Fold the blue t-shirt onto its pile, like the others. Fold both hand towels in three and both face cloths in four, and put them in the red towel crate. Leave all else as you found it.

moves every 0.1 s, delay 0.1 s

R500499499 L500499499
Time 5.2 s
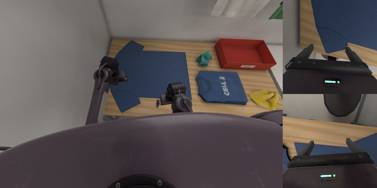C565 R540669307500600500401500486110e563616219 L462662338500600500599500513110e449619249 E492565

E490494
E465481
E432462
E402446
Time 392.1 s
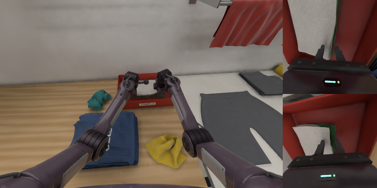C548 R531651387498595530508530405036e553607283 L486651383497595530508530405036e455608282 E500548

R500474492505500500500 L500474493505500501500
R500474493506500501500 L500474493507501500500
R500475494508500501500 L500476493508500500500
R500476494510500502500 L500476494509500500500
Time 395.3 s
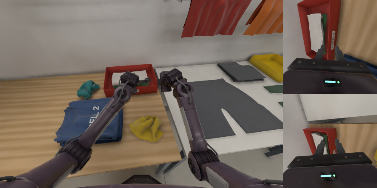C548 R532626382491579561507562421036e557618268 L487626378498579561507561421036e439615275 E500548

L500499498
R500499498
Re502495501 Le502496500
R500500499e503492500 Le501493499
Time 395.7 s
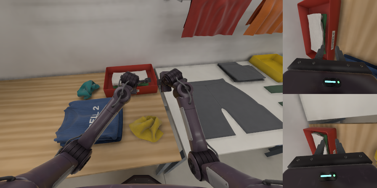C548 R532626381491579561507562422036e557618268 L487626377498579562507562421036e439615275 E500548

Re504490499 L500500499e501491498
Re504488498 Le501490497
Re505486498 Le501487496
Re506484498 Le501486496
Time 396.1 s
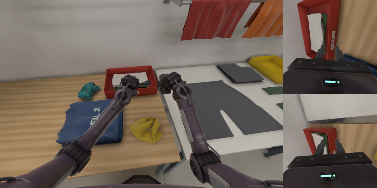C548 R532631381491579561507562421036e559620267 L487631377498579561507561421036e439616273 E500548

R500500499e506483498 Le501484496
Re506481498 L500500499e501483496
Re506480498 Le501482496
Re505480498 L499500499e502482496
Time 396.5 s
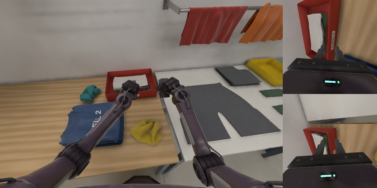C548 R532639382492579561507562421036e562621265 L487640377498579561507561421036e438618271 E500548

Re504480499 Le502482497
Re504480499 Le502482497
Re504480500 Le502481498
Re503480500 Le503481498
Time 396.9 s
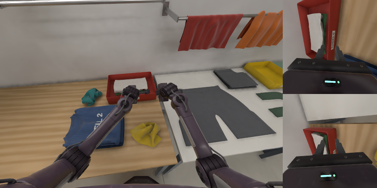C548 R532648382492579561507562421036e564621263 L487649377498579561507561421036e438619269 E500548

Re502481500 Le503482498
Re501483501 Le503484499
Re501486502 Le503487500
R499498499e500488502 L500498499e503489500
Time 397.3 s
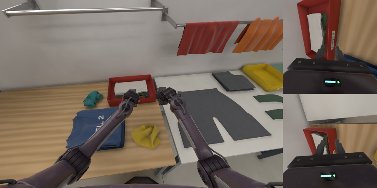C548 R532656381491579561507562421036e565621262 L487657377498579562507562421036e438619268 E500548

Re499491502 Le503492501
R500498499
hold
hold
hold
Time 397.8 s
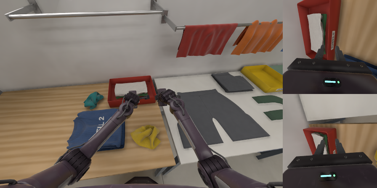C548 R532659382492579561507562421036e565620262 L487659377498579561507561421036e439619267 E500548

E500503
E500521
E500543
E500556
E500548
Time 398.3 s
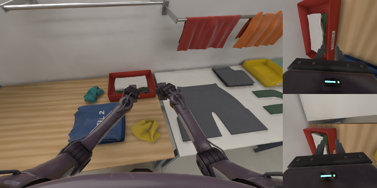C553 R532657383491579561507562422036e565619263 L487658378498579561507561421036e439617268 E500552

hold
hold
hold
hold
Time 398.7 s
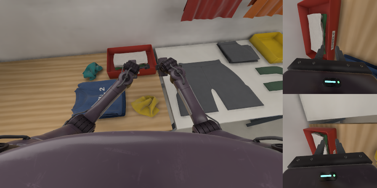C562 R532654385491579561507562422036e565616266 L487655381498579561507562421036e439614271 E500562

hold
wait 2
Le497495504
Le488491509
Le484490513
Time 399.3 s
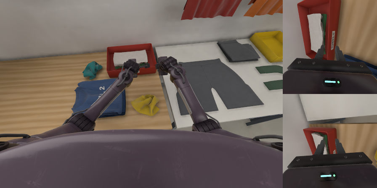C562 R532655385491579561507562422036e565616266 L487655381498579561507562421036e438614272 E500562

L499499499e484490514
Le486488515
Le487487515
R500499498 Le489486516
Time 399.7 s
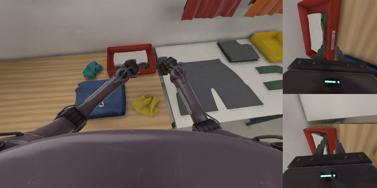C562 R532655385491579561507562422036e566616266 L487655381497579562507562422036e430609277 E500562

Le490485517
Le491484518
Le493482518
Le494480518
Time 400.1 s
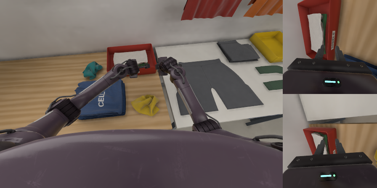C562 R532655385491579561507562422036e566616266 L487655381497579562507562422036e424603284 E500562

Le496479519
Le497479519
Le499477519
Le500475519
